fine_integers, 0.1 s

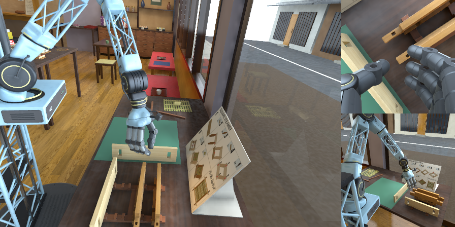R 572 -239 145, 17 -23 -96, -74 -68 4, 27, tips 0 -27 176, 30 24 178, 0 24 178, -30 24 178. Camera 479 -937 663, 23 86 -45, 97 -21 9
57233,-23862,14542,27200,-11866,3720,2706,0,-2659,17603,3034,2395,17846,0,2377,17833,-3034,2411,17819

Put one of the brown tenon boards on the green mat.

58211,-27840,14528,25615,-15425,3770,2706,0,-2641,17605,3034,2460,17842,0,2387,17828,-3034,2451,17821
